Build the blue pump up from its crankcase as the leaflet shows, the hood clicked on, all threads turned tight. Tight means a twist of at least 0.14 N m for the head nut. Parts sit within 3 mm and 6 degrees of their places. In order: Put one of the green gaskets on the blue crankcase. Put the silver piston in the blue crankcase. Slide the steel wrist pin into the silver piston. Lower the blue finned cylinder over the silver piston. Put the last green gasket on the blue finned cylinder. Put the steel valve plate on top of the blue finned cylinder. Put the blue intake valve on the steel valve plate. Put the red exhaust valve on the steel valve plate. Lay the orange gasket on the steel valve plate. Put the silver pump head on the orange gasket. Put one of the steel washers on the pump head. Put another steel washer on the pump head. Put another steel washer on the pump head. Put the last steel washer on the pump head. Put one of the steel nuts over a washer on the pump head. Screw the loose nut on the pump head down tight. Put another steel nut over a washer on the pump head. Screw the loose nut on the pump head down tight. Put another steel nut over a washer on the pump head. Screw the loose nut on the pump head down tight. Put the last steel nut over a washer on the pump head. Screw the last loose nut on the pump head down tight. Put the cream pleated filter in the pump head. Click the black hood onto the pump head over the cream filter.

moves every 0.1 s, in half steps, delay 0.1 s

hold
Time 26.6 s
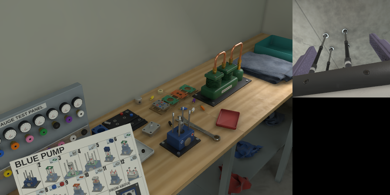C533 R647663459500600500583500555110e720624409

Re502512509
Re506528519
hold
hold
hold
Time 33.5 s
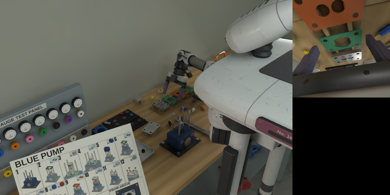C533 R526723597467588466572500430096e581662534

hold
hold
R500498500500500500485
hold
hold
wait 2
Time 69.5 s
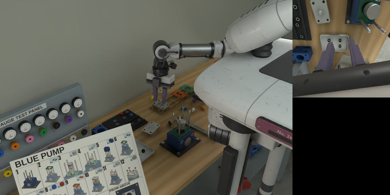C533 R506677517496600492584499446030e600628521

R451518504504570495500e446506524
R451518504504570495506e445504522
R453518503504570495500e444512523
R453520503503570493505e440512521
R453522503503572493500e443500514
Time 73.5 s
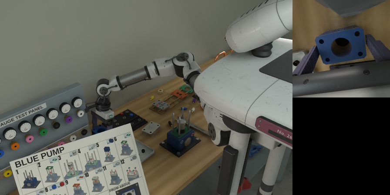C533 R438719517486598485429500570096e535639529

hold
hold
R500500500500500500480
hold
hold
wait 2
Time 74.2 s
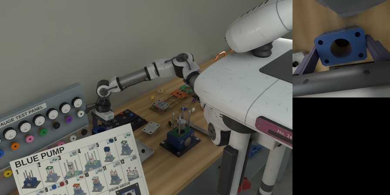C533 R438720517486598485429500570086e535640529

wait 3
R500488500
R502476499500498500500
R513454499500490500500
R530436495498480501500
R558422495498468501500
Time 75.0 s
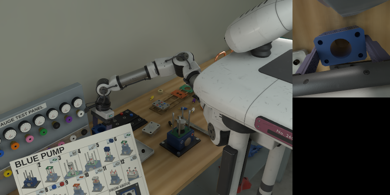C533 R439717517486598485427500568086e536638529

R578424494500460500500
R590426494501456502500
R594428492500454500500e583478505
R594428492500454500500e582486503
R594428492500454500500e580510507
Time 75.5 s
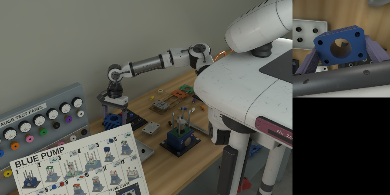C533 R458700515492598481409500540086e553631531

R594428492498454501500
R595428493498452501500
R595430493500452500500
R595432493500454500500
R598436491500454500500
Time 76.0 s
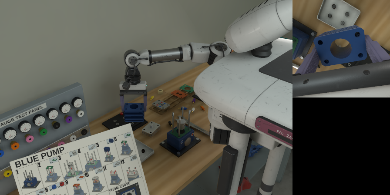C533 R482684513500598480400500500086e573630530

R601442492499454498500
R606450493500454500500
R609460494500454500500e585504474
R612474492500452500500e588514471
R610484491499454498500e587522470
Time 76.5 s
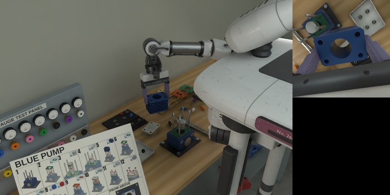C533 R507671511508598482408500461086e593629525

R599492493499460498500e582504458
R582496496499466498500e574482449
R555504497500476500500e551484461
R528510497498486501500e528498480
R509508499e511506495
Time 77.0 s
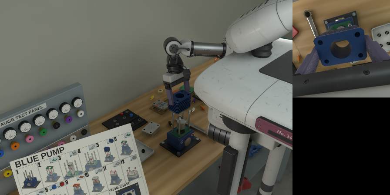C533 R530671510514598486425501434086e611629515

R503500501
hold
hold
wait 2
R499498498
R501500497
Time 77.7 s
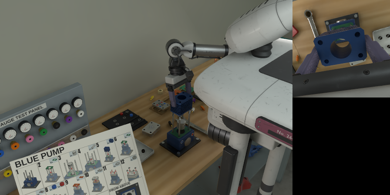C533 R531673510514598485427500432086e613630515

R501504497
R502504499
R502504499
R501502497
R499502498
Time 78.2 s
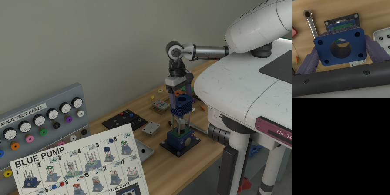C533 R531675509514598485427500432086e613631515

R500502500
hold
hold
hold
hold
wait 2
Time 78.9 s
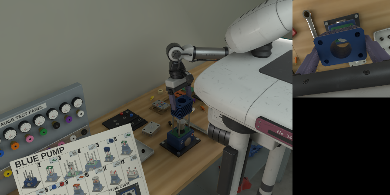C533 R531677509514598485427500432086e613632515

hold
R501504497
R501518497
R501536497
R500548500
R499554498
R499556498
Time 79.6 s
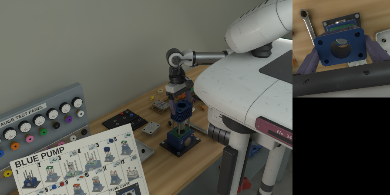C533 R531684509514598486427500432086e614635516

R499556498
R501554497
R501544497
R501532497
R499518498
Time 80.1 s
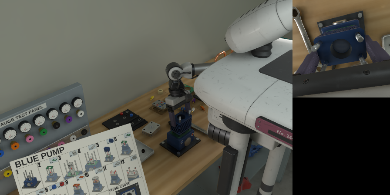C533 R531699509514598486427501432086e614642518

R499508498
R499500498
hold
hold
R501500497500500500510
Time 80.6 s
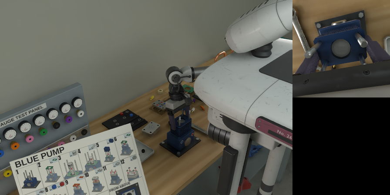C533 R531703509514598485427500432086e614644518

hold
hold
hold
R500500500
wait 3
R500486500
R500470500
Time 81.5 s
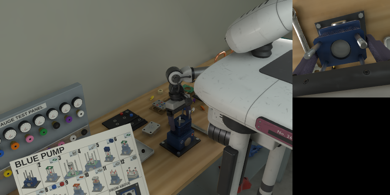C533 R531703509514598485427500432096e614644518

R501448502
R500428504
R501410509503500501500
R503402520504500502497e502464487
R508414547505500504500e507470484
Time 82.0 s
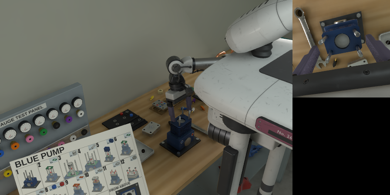C533 R531689510514598486427501432096e614637516

R513440574505500504494e513462475
R518478597506500506500e513476480
R519508606506498506492e510504494
R519530611506498506500
R518538609508498505497
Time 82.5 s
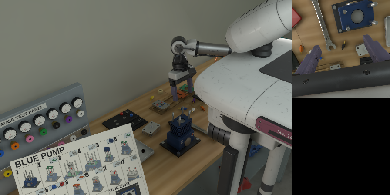C533 R535676528509599490427500432088e617631512

R520542608509500506500
R519544606509500506500
R519546606506498506500
R517546607508498505495
R519546606508498505500
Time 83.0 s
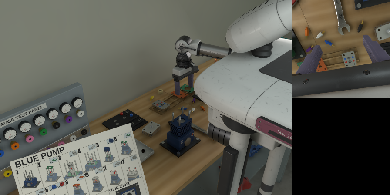C533 R539686555504600496428500431085e616640515

R519546606509500506497
R519546606507500507500
R516546605508498505500
R517546604508498505500
R519548606508498505495
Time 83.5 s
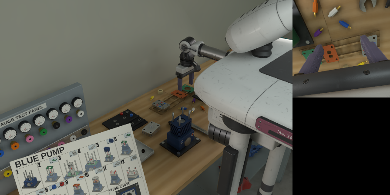C533 R544697582499600501428500430077e612648520

R519548606509500506500
R517546607509500506497
R517546607508500505500
R516546603508498505500
R515544592508498505500
